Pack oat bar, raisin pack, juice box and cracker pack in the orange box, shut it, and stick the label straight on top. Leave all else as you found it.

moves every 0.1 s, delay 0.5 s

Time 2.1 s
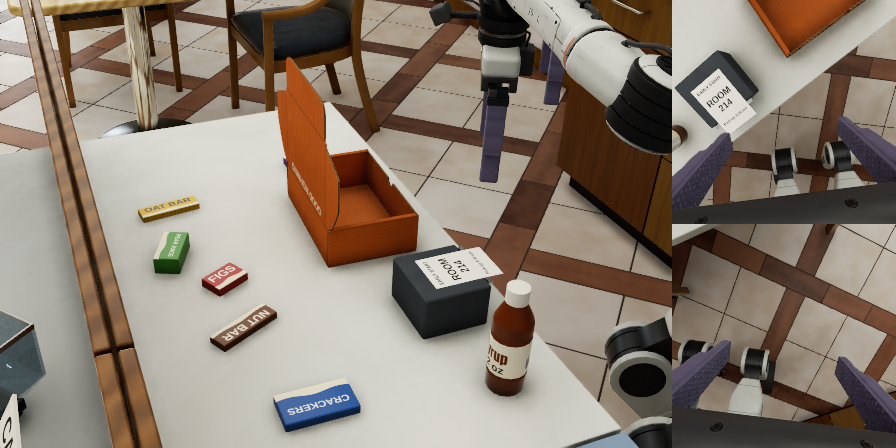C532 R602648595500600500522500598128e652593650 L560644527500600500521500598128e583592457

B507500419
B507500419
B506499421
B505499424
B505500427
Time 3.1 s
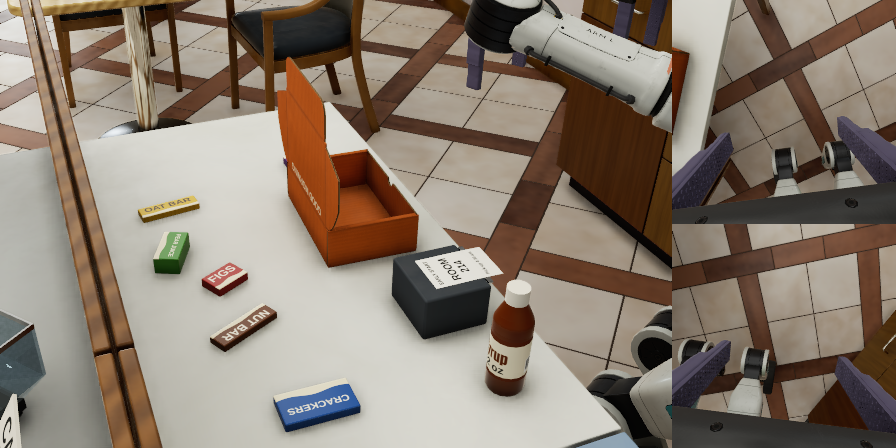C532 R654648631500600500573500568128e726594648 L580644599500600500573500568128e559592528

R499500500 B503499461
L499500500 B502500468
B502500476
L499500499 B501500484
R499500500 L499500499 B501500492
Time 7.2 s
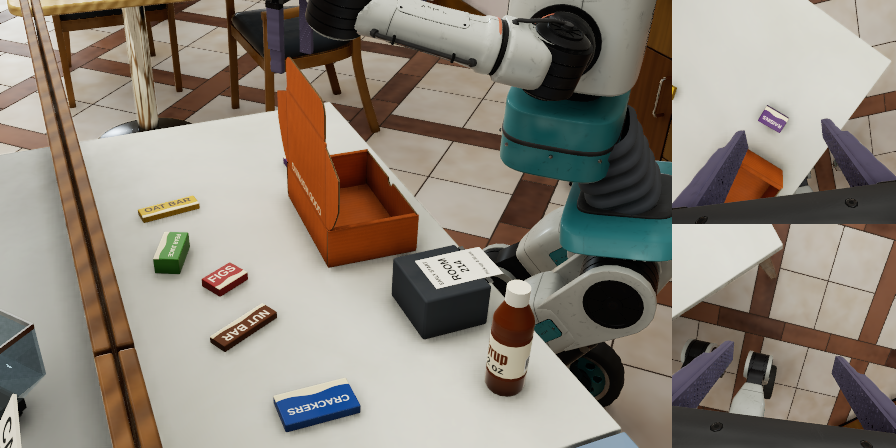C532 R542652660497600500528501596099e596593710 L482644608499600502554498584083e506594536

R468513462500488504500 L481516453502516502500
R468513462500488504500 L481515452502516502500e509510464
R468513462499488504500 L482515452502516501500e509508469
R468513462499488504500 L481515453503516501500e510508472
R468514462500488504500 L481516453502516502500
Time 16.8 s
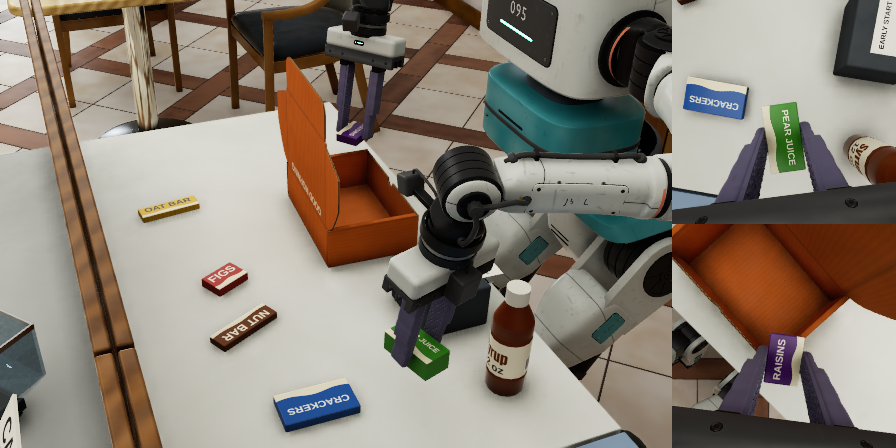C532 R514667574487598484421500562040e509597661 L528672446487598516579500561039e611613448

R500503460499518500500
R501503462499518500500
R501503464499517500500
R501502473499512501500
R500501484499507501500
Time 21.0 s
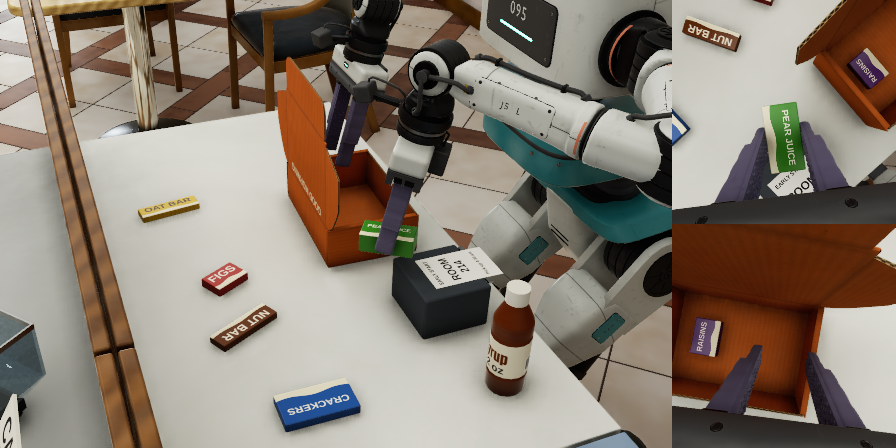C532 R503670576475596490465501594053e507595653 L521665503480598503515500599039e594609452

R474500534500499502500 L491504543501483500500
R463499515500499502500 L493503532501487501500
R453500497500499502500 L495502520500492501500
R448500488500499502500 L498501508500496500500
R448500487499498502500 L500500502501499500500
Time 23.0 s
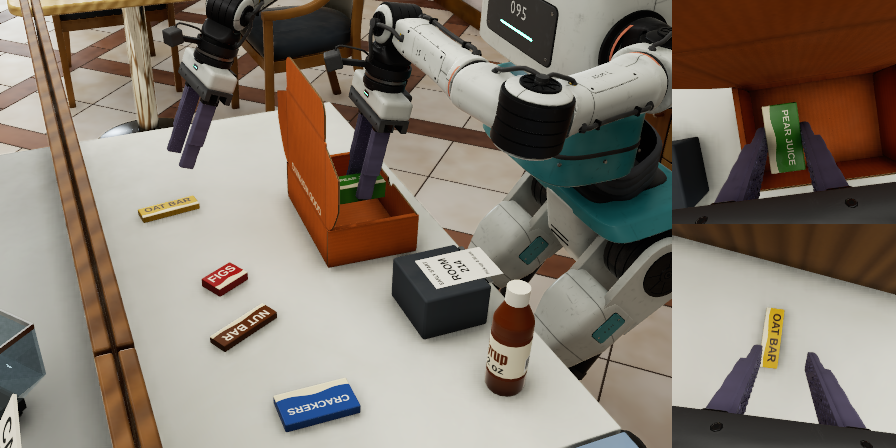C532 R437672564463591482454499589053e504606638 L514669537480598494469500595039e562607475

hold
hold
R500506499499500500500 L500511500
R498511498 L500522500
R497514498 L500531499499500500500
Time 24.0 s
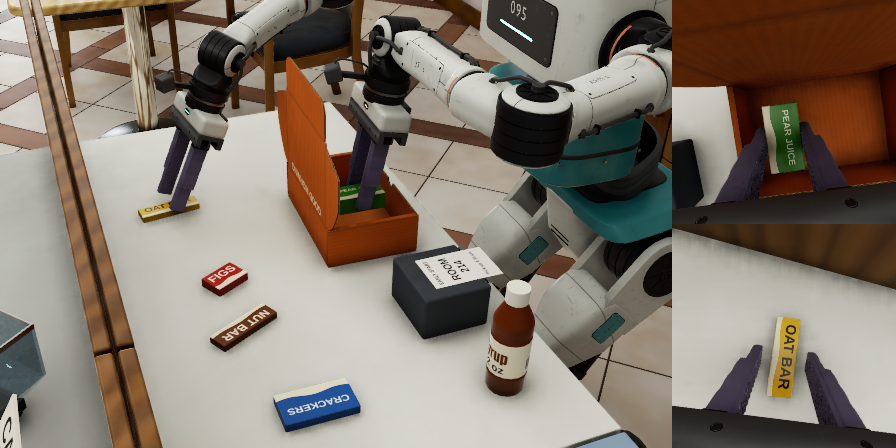C532 R434688559463591481454500589053e505615631 L514677537480598493469500595039e561611475

hold
hold
R500500500499500500496
hold
hold
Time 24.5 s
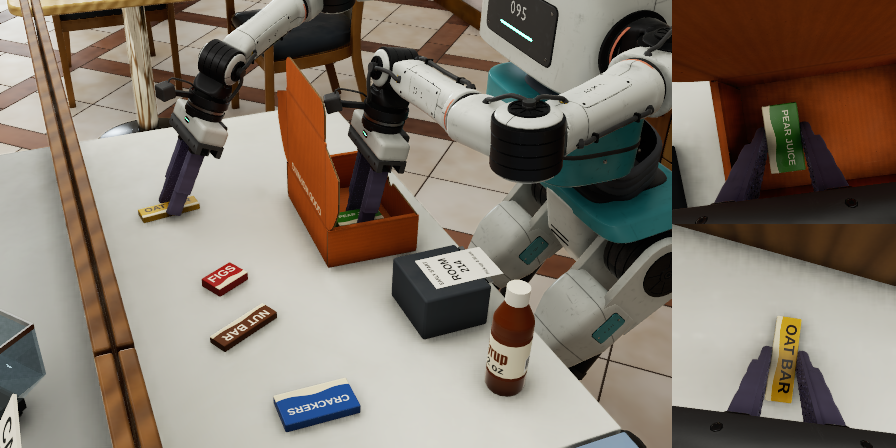C532 R434690559462590481454500589030e505616631 L514685537480598493469501595046e561615475

hold
R500494500 L500493500
R500487500 L500483500
R500474500 L501472497
R500464500 L501467490500500500530
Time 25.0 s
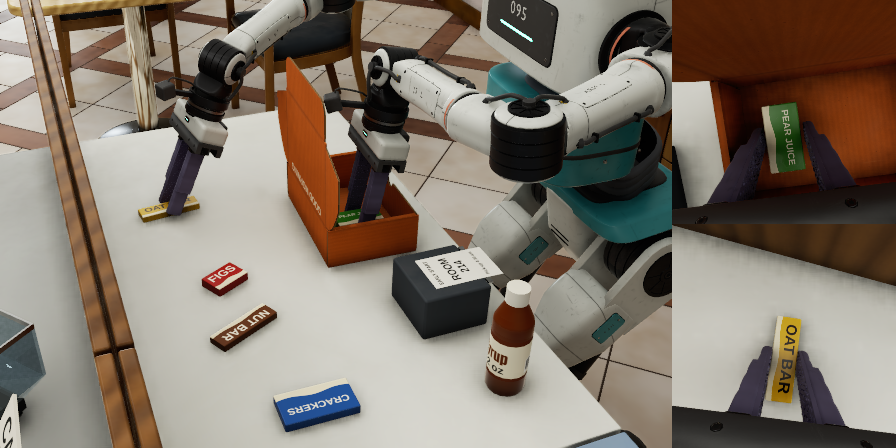C532 R434690559462590480454500589030e505616631 L514685537480598493469501595047e561615475

R500456501501501499500 L503475476
R502454503 L505487461
R506463514500502500500e501476517 L507495452e534497469
R510475527 L507499448e538499471
R515487540500502499500 L506500447e539501474
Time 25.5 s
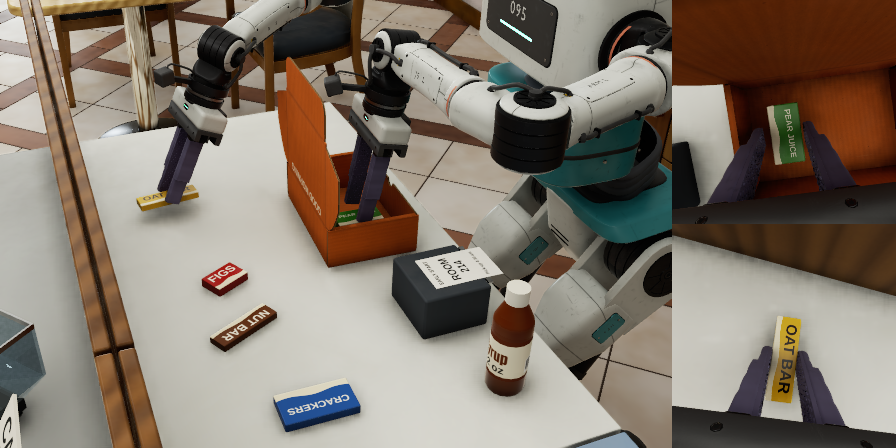C532 R434680559462590480454500589030e504611633 L514674535480598493470500595047e563610473

R519496547500502499500 L503501447500499500500
R521500550 L496501447
R522501550501502499500 L490502448
R525501545501502499500 L486502448
R531501539501502499500 L484503448
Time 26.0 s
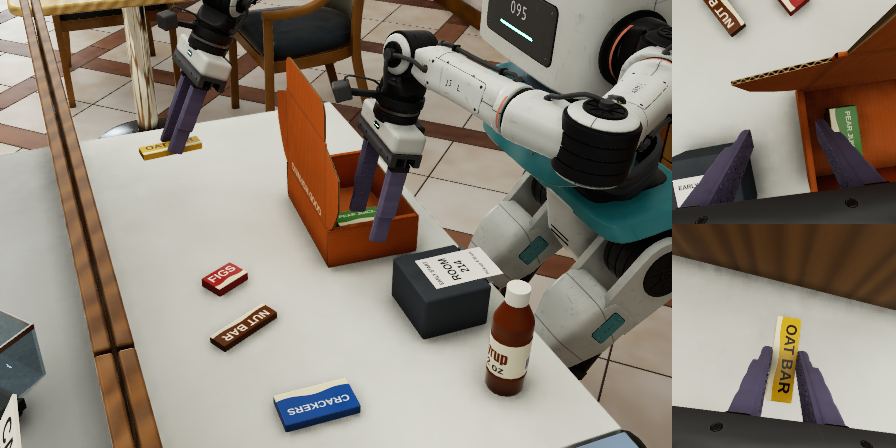C532 R439663573461590481457500590030e505600646 L517671506480598494470500595077e581608458

R540500528500502499500 L484503449499499500500
R548501518 L484502449e500500500
R552501513501502499500 L483502449e497499501
R553500511 L483502449e495499502
R552501508500502499500 L484504450
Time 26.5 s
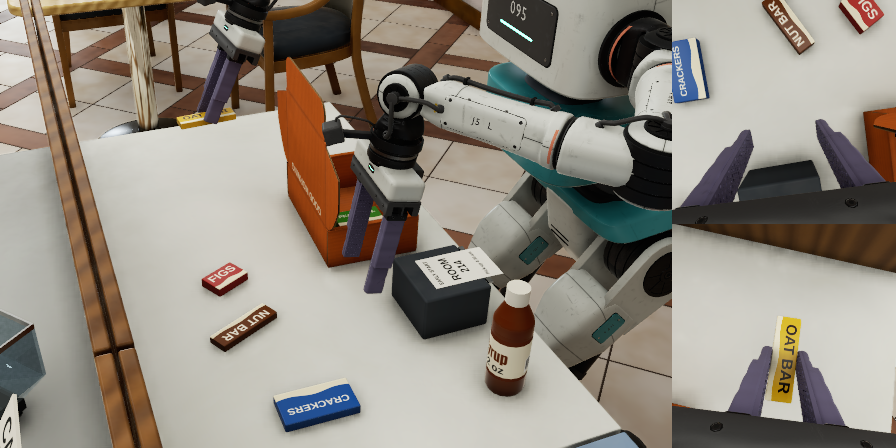C532 R452663595461590483460500592030e513599673 L512672481480598494469499595077e593611453

R549502504 L485507455499499500500
R543503494501502499500e498493496 L488517468
R536504482 L491526482
R528505468500501499500 L494526492
R522507458500502499500 L496519497
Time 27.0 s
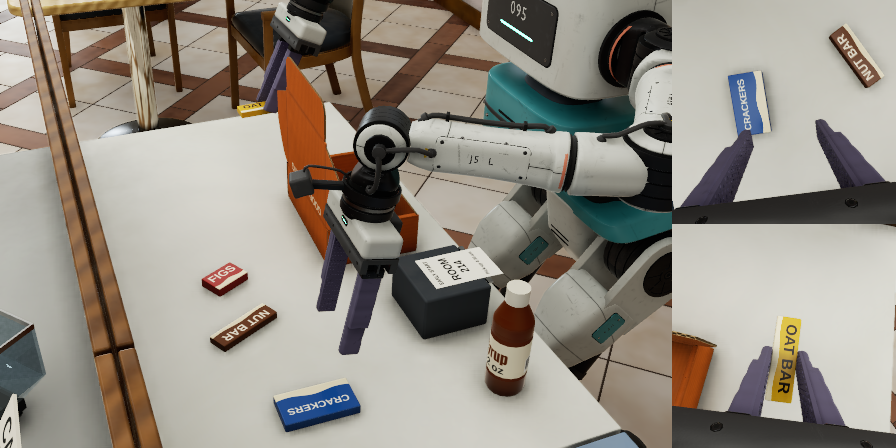C532 R480663602460590484463500593030e522600687 L503673452481598494468499595077e591611453

R518507451 L498509500500500501500
R516507449500501500500
R515507450499501500500e486495441 L500500501
R514507454499501500500
R510505466499501500500
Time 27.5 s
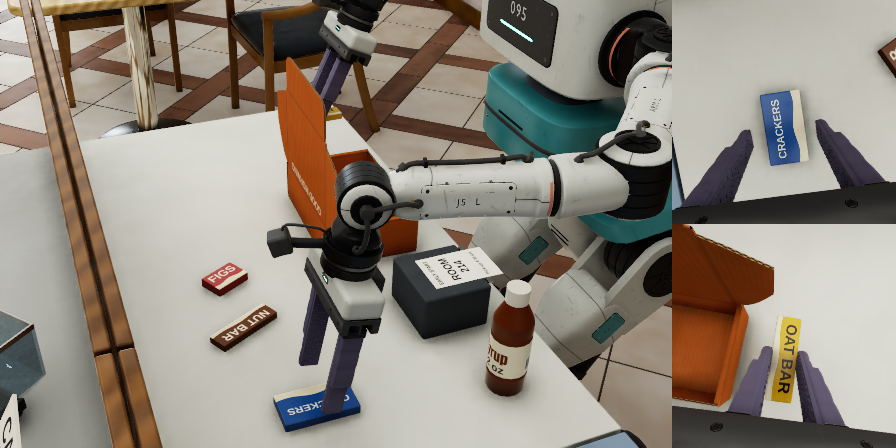C532 R499665587461591487467499594030e514595673 L498685443481598493467500595077e586616456

R507503479
R503501491
hold
R500500500
hold
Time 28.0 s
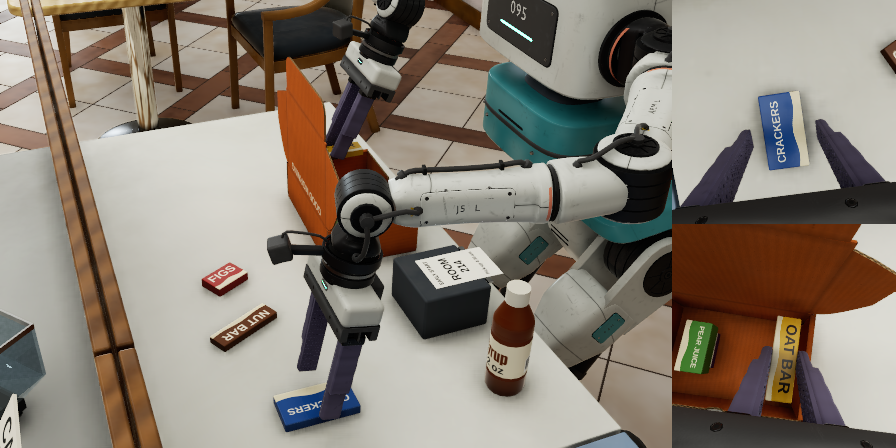C532 R505669565460591488469499595030e506594643 L498685443480598493467500595077e586616455

R500501500 L500501500
R500506500 L500505499
R500513500 L499511499
R499525500500501500500 L499514499
R499535500 L499513499500500500474
R500535500 L500507499
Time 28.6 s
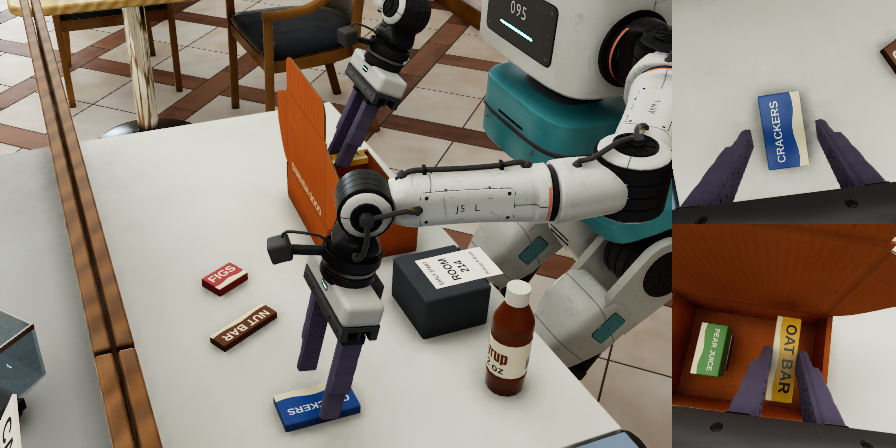C532 R506669563460591487469500595030e506594640 L498685443480598493467500595077e586616455

R501529500 L500502500
R501520500
R500512500500500500510
R500505500500500500508 L500500500
hold
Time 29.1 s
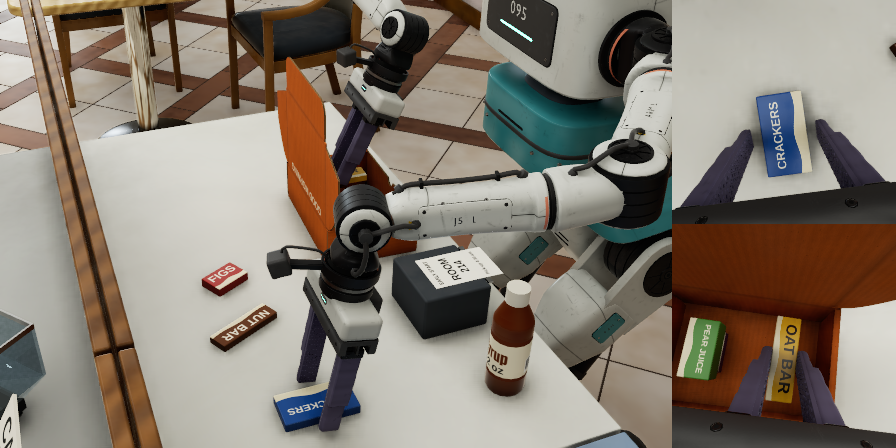C532 R506683563460591488470500595030e505602638 L498691442480598494467500595069e585619456

hold
hold
hold
hold
hold
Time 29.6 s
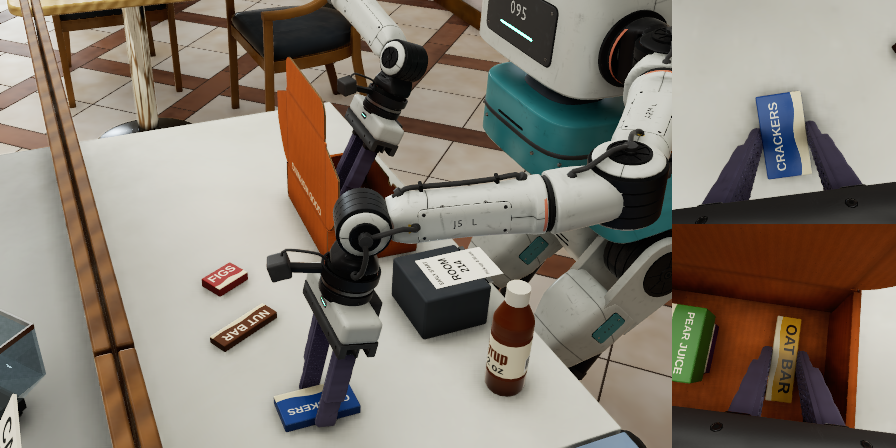C532 R506690563460591487470500595040e504606637 L498691442480598494467500595053e585619456

R499494500 L500494500
R499486500 L500487501
R500474501 L502478504
R501465503 L506473510e508485495
R500464510e504477515 L514475522e516486493
R499469519501500499500 L522480534
R498478532501500498500 L525484542
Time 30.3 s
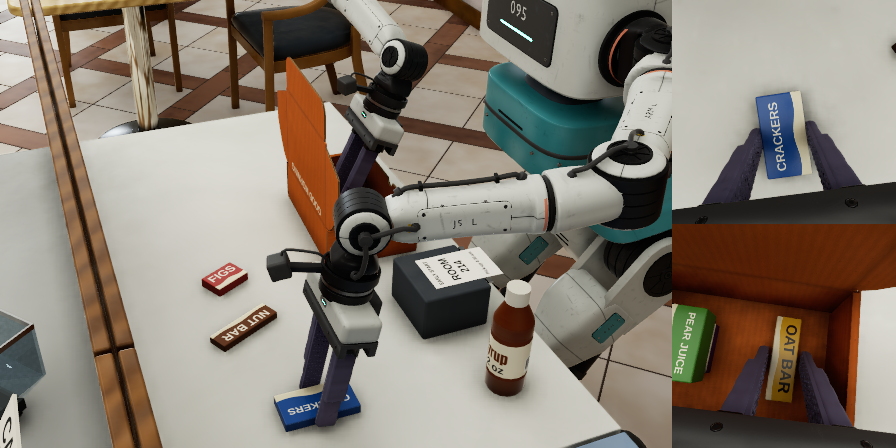C532 R506688562460591487470500595038e505604637 L498689442480598494467500595053e586618456

R497487543501500497500 L527486545
R497491549501500496500 L528486545500501499500
R498493551502500496500 L528486545
R497494551502501496500 L527486546
R496494551502501496500 L527486546e505492499
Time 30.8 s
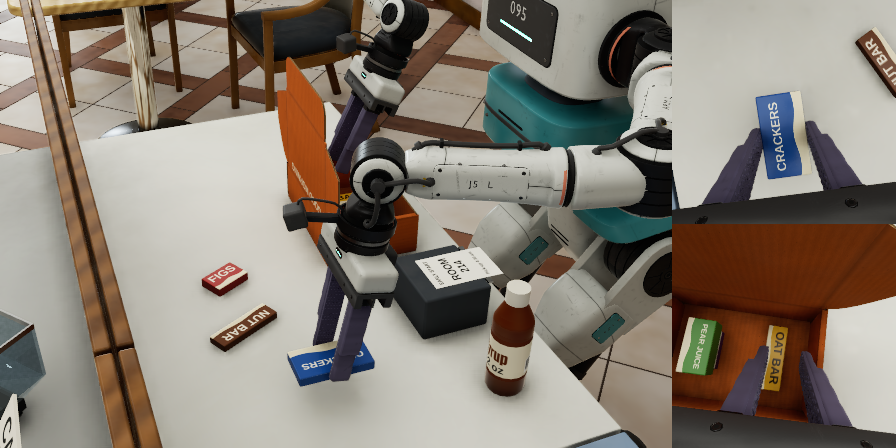C532 R506670569461591488470500595038e507594649 L505677454480598493467500595053e595612452

R497494550502500497500 L524488547
R498495546502500497500 L518490547
R498497533 L509493548
R498498520501500499500 L502497549
R499499510501500499500 L494500550501501500500e462493516
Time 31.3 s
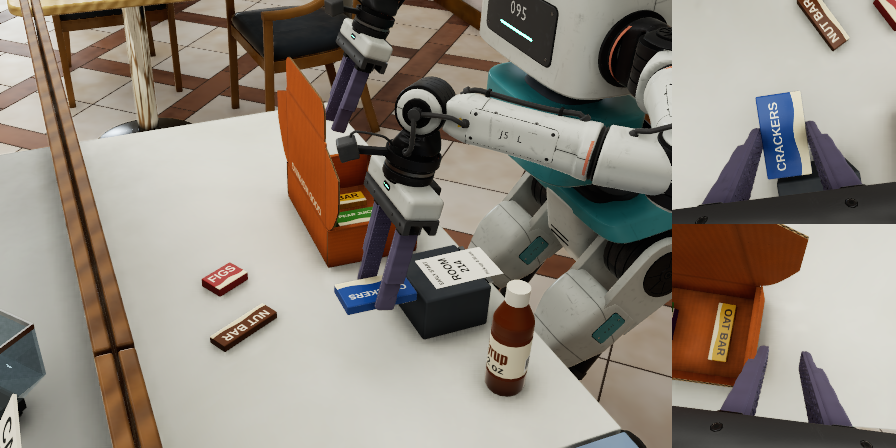C532 R504665599468594489470501595038e518597681 L522668481480598493468501595053e601609450

L487503551
L483504551
L481505551
L481505551500501500500
L481505551
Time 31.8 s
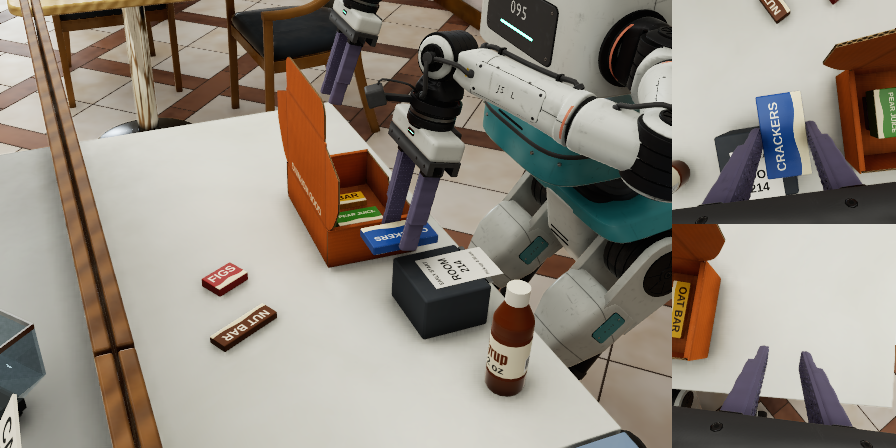C532 R504664615472595490469500595038e530601696 L526665508480598493468500595053e587606455

L481505551e464497541
Re501496500 L481505550
L481504548
L483504545
R500500500 L487503534
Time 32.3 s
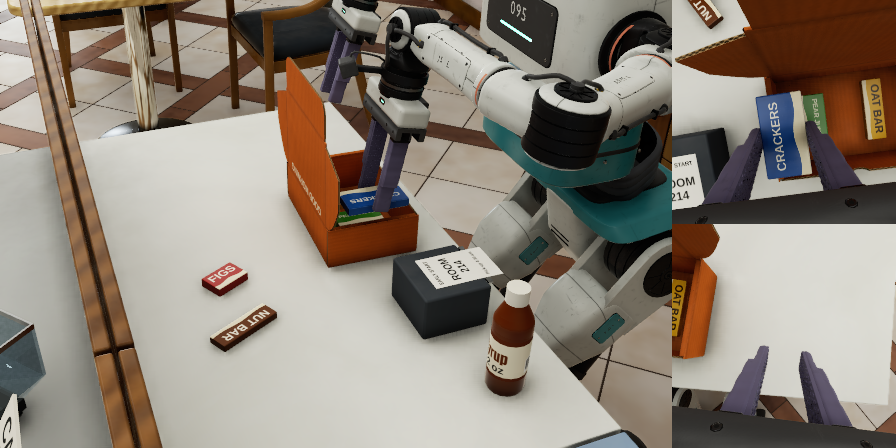C532 R504664615472595491469500595038e529601696 L517668533481598493469501595053e563606474

L492502521
L496501509
L499500502
hold
hold
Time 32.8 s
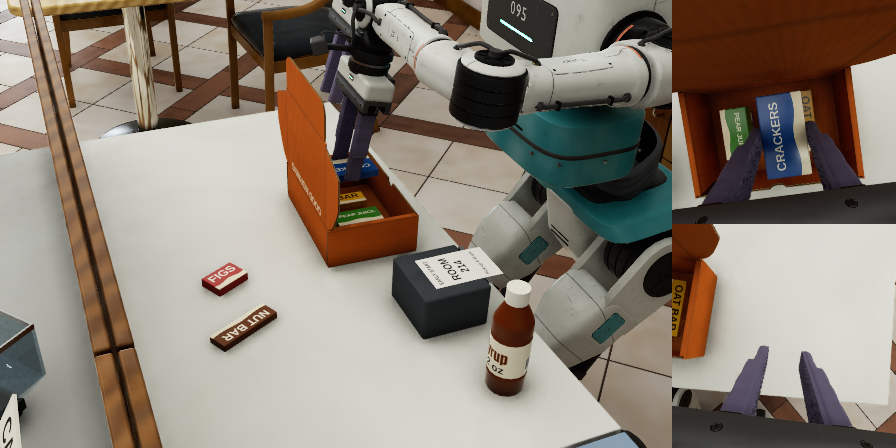C532 R504664615472595491469500595038e530600696 L508670559481598493469501595053e549606496

L500510500
L499522500
L499531499
L499533499501500500500
L500526500
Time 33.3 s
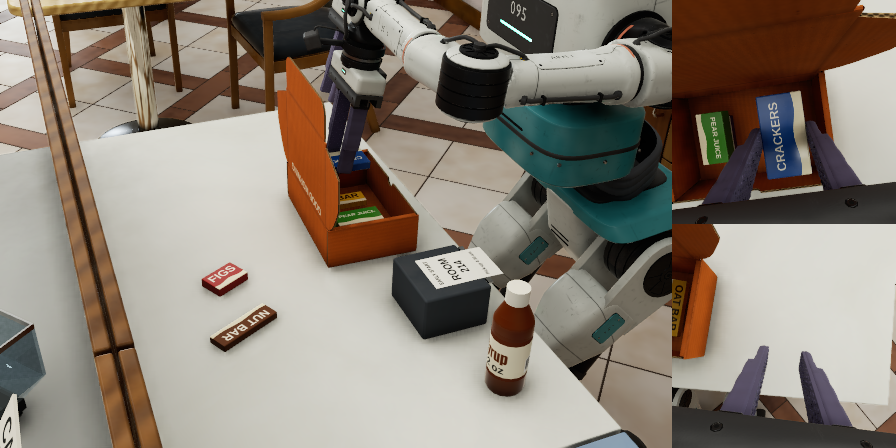C532 R504664615472595491469500595038e530600696 L506671563480598493469501595053e548606498

L500516500500500501509
L500507500
hold
hold
hold
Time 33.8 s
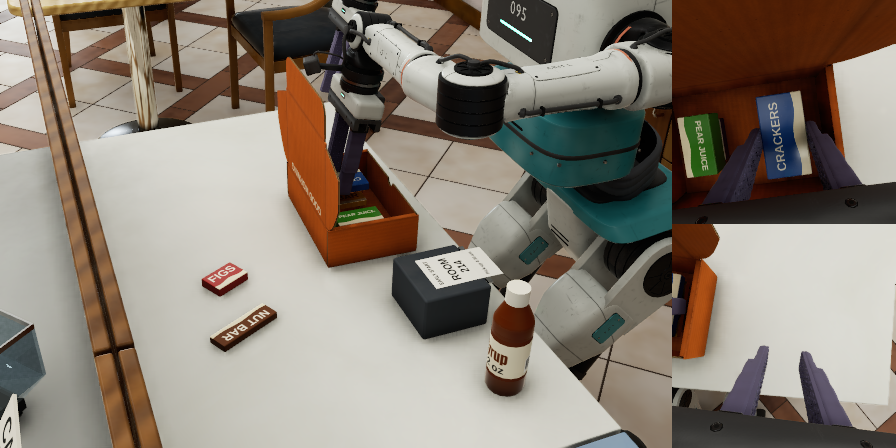C532 R504664615472595491469500595038e530600696 L506684562481598494469500595053e548614497

hold
hold
hold
L500496500
L500490500e500490499
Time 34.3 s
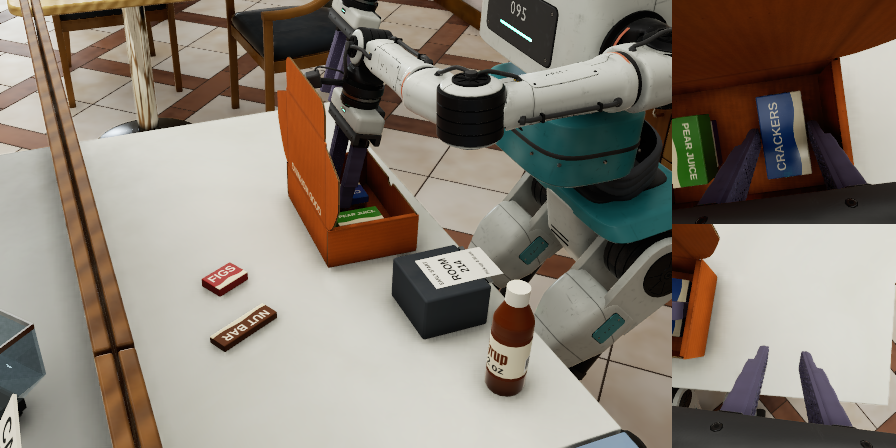C532 R504664615472595491469500595038e530600696 L506687563480598494470500595062e548615497

L500480500
L500472500
L500466500
L499463500
L499466500
L500473500
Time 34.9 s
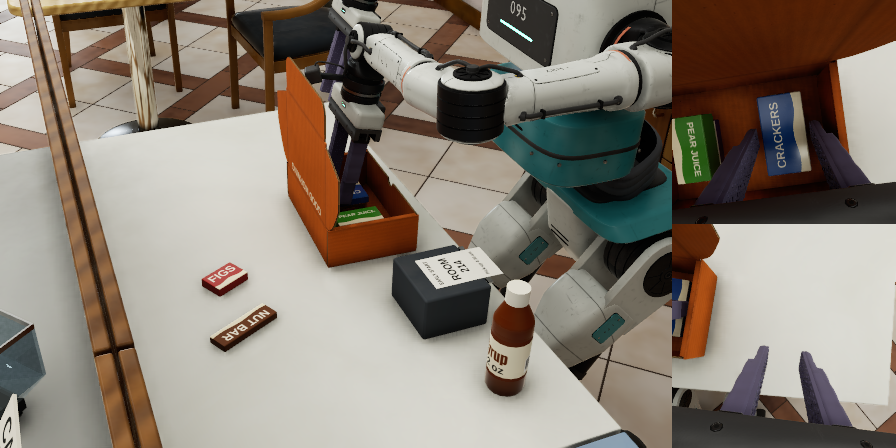C532 R504664615472595491469500595038e530600696 L506682563479598494470500595062e548612497

L500485500
hold
hold
hold
hold
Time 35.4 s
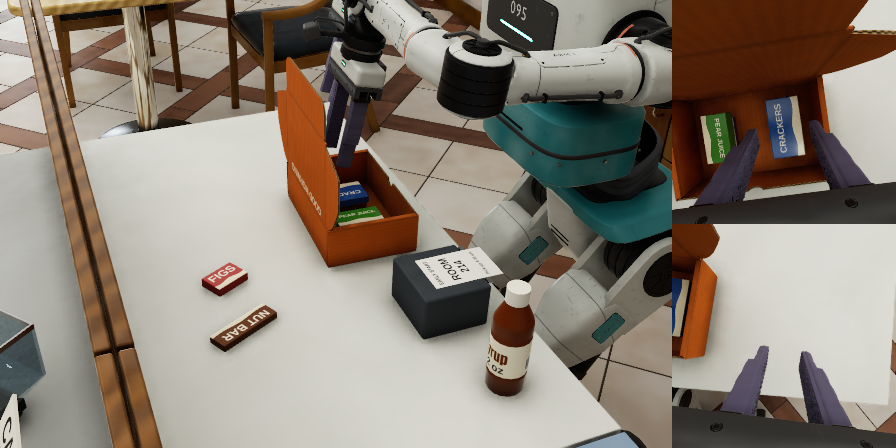C532 R504664615472595491469500595038e530600696 L506663563479598494470500595062e548603498

B499500500
B490500500
B475500500
B461500500
L502498501500500500500 B454500500
B457500500
B468500500
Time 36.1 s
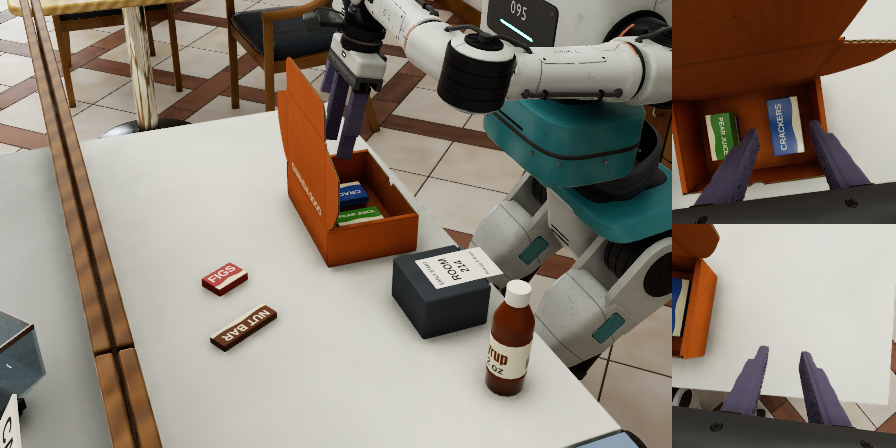C532 R506664615472596491469500595038e531600696 L508664563480598494470500595062e550603498

B485500500
hold
hold
hold
hold
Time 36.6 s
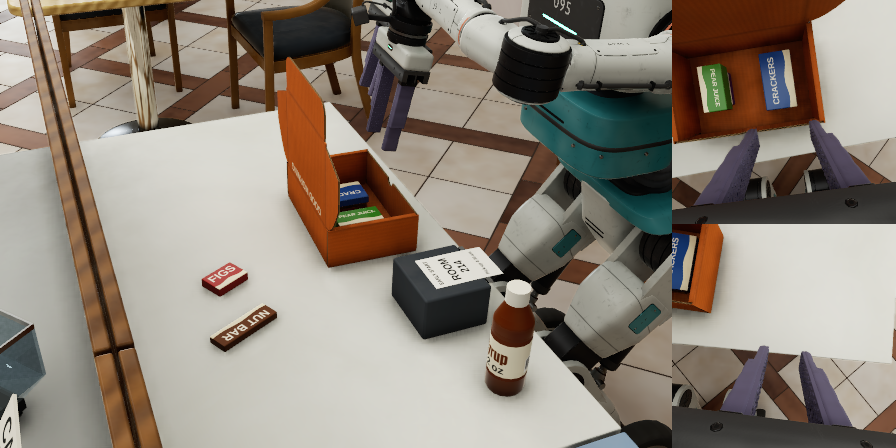C532 R526663622471595491469500595038e551600703 L528663570480598494470500595062e570603505

hold
hold
B504500500
B510500500
B512500500
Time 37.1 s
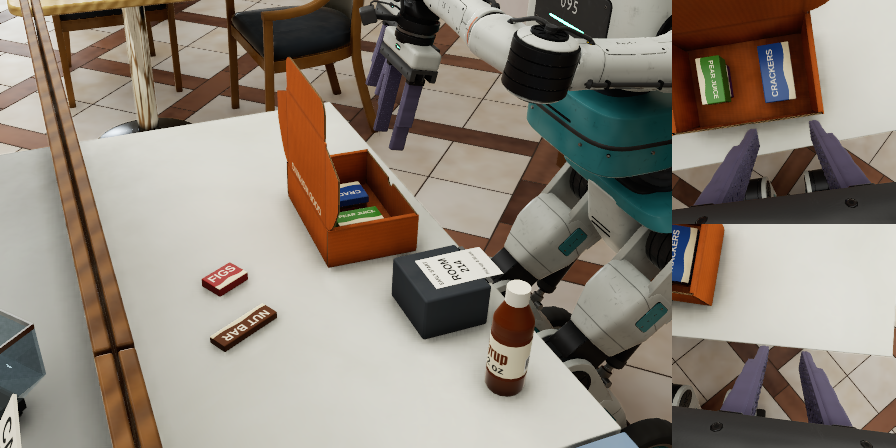C532 R526664622472595491469500595038e552600703 L528663570480598494470500595062e570603505

hold
hold
hold
hold
hold
hold
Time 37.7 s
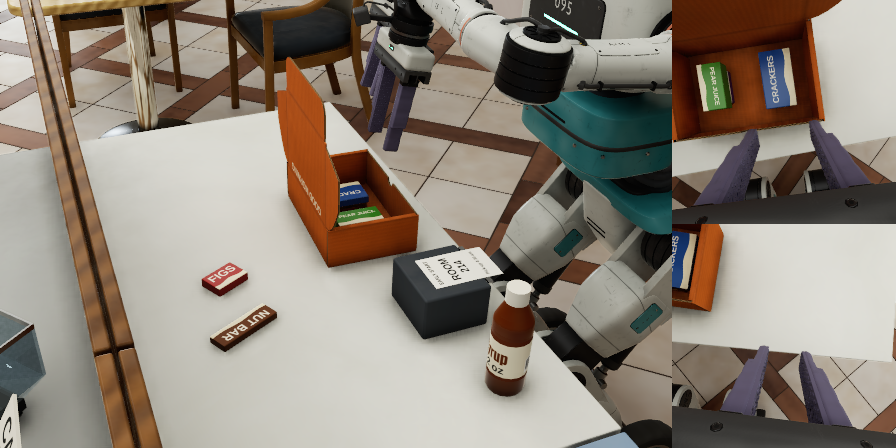C532 R522664621472596491469500595038e548600702 L524663569480598494470500595062e567603504

R498500499499502499507 L500500495500502501483
R495499497499505497500 L501499489501505501500
R491499494498509495500 L501498480501510502500
R488498492497512493500 L501498472501514503500
R486498491496514492500 L502498467502516503500
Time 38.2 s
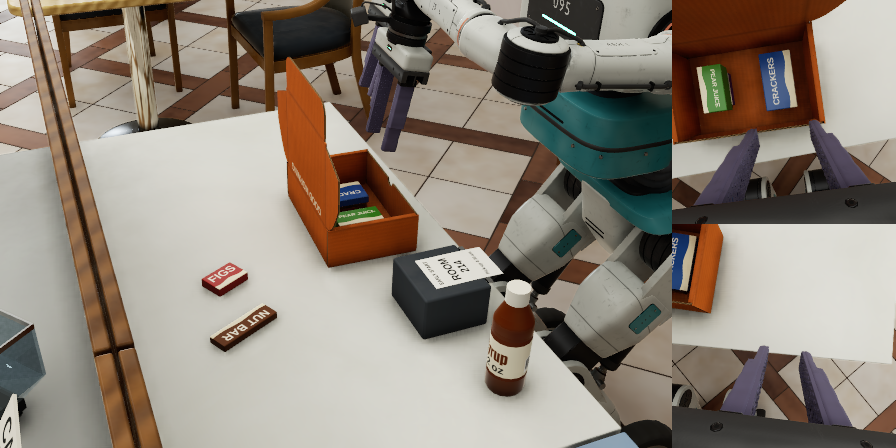C532 R522664621472595491469500595038e548600702 L524663569480598494470500595062e567603504

R485498491495515492500 L502497465502517503500
R484498491495515492500 L502497465501517504500
R484498490495515492500 L503497465501517504500
R484498490496515492500 L503497465501517503500
R484498490496515491500 L503497465502517503500e534504471
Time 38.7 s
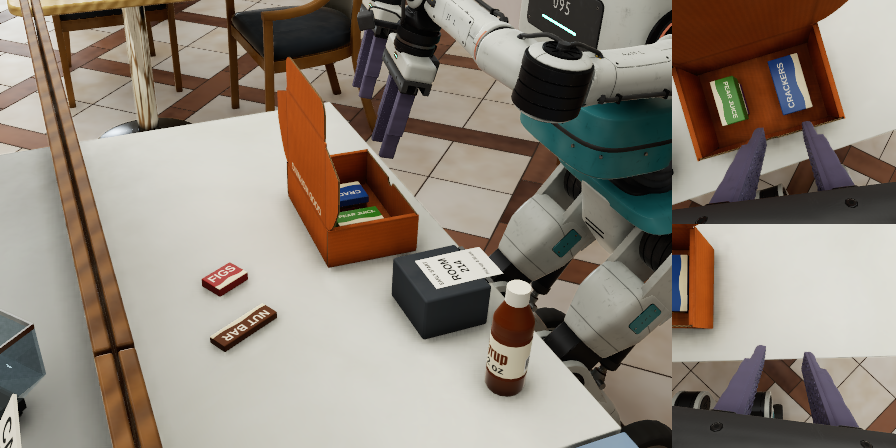C532 R517663618480598491488507599045e545599698 L525662557475597501490497599045e574605489

R484497490495515491500 L502497465502517504500
R484497490495515492500e494497491 L502497465501517504500
R484497490496515492500 L503497465501517503500
R484497490496515492500 L503497465501517503500
R484498489496515492500 L503498465502518504500
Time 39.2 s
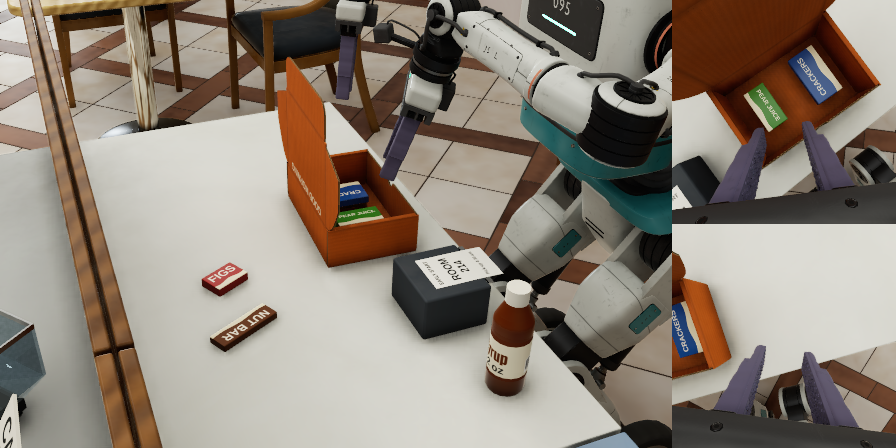C532 R508662612493599486519515597045e540599692 L526661537470595513523494597045e592608470

R484497489495516492500 L504498465502518504500
R484497489495516492500 L503497465501517504500
R484497490496515492500 L501497468501517504500
R483497490496515492500 L496498473501518504500
R483497489495515492500 L490498479501518504500
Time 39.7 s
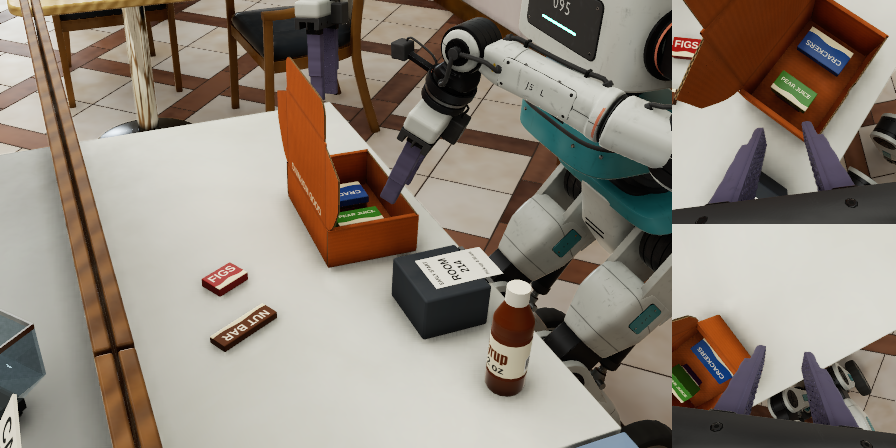C532 R499660607504597478548517586045e535598686 L528659518470592526553493584045e609612460

R483498489495515492500 L482498488501517504500
R484497488495515492500 L475499495501517504500
R487497486496515492500 L471500500501517504500e466498514
R489498484496515492500 L470500503501515504500
R491499482495515492500 L477500503500510503500
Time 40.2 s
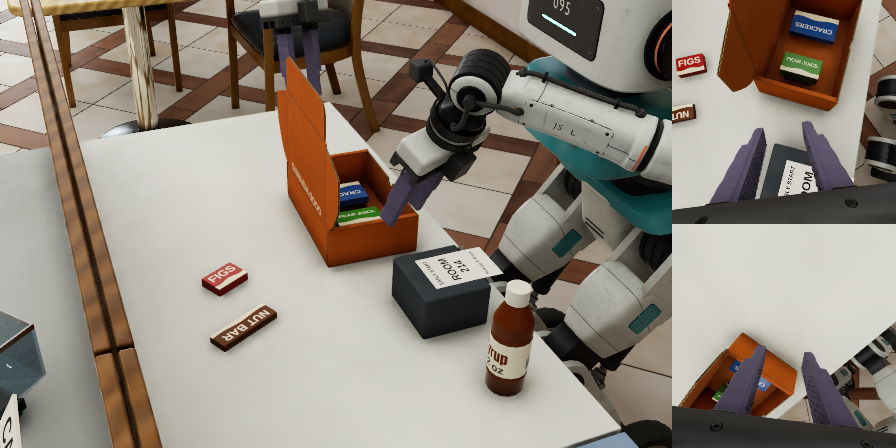C532 R489658600512593466576513564045e532600679 L525657501475588540580496559045e615615458

R493499483496514492500 L485500502500506502500
R495499487497510495500 L493499500500503501500
R496499492498506497500
R499500496 L500500500
hold
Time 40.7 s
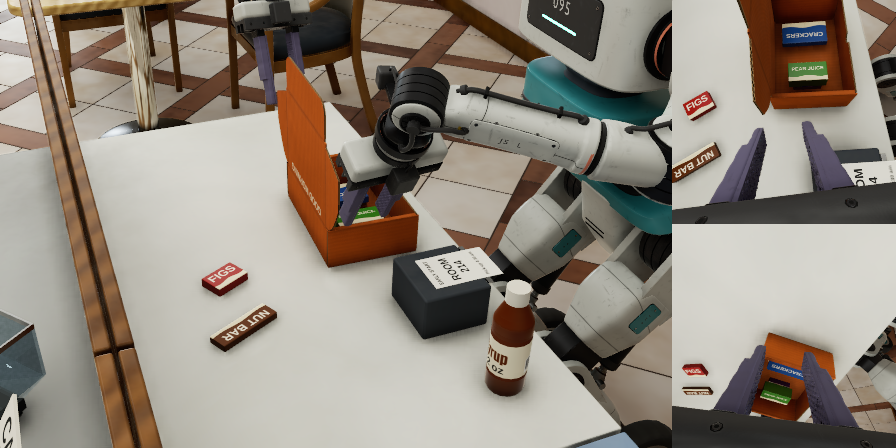C532 R483657592516588454592504539045e529602673 L512657502481586548593500536045e598615465

hold
L500500500
R500500500 L499500501
R500501496 L497501504
R501502490 L494503508500501500500
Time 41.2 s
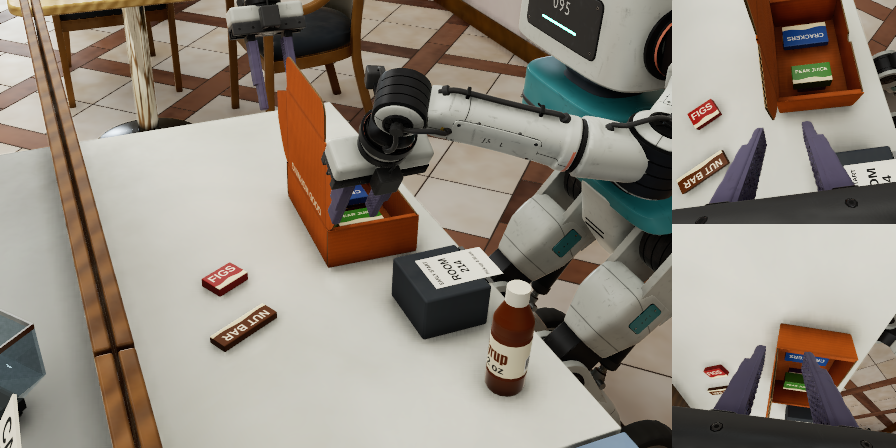C532 R482657589516586451595500532045e528603671 L511657502482586548594500535045e596615467

R502505483500501500500e498496491 L490505514500503500500
R502506479e497498488 L487506518500503500500
R502504482 L489504515499502500500
R501503488 L493503510499502501500
L497501505500501501500
R500500499
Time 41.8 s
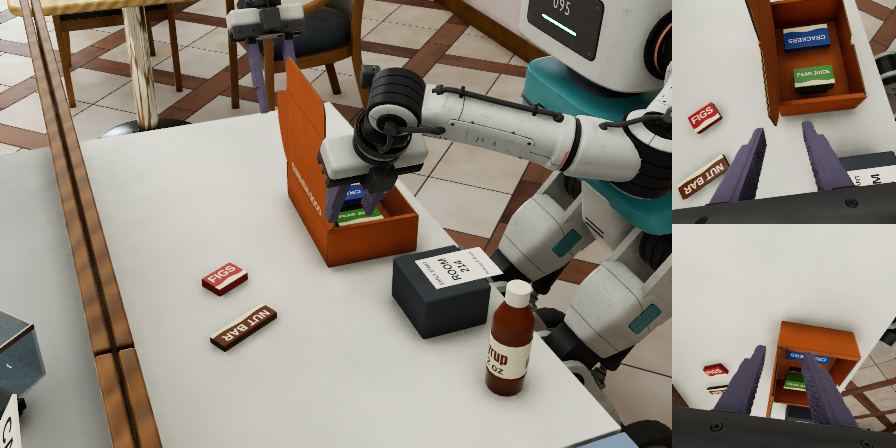C532 R482659583516586451595500531045e527602668 L507659507483586549595500532045e593615469

hold
R500500500500500500460 L500500500500500500460
R500500500500500500460 L500500500500500500460
R500500500500500500460 L500500500500500500460
hold
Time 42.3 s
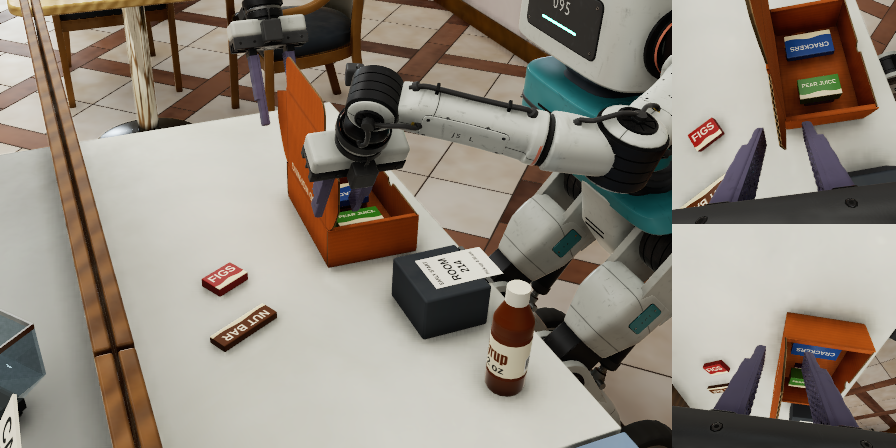C532 R483660579515586451595501531045e526603665 L505660510484586549595501530045e589616472

R500500500500500500460 L500500500500500500460
R500500500500500500480 L500500500500500500480
hold
hold
hold
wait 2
